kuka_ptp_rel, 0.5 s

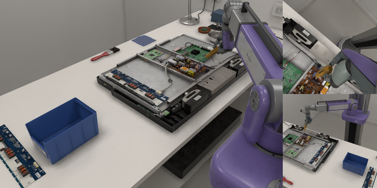R joints 47 94 118 3 -90 134, 507 -455 1006, 67 -2 -75, -75 0 -67, 3, tips 15 29 122, 16 61 122, 7 33 70, -8 29 64, -18 31 57. Torso joints 689. Camera -45 626 1596, 57 -56 -59, -71 -70 -2

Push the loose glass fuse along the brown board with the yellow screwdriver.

PTP_REL {A1 -0.03, A2 -0.26, A3 0.1, A4 0.00, A5 0.27, A6 0.02}
GRIP(0.0)
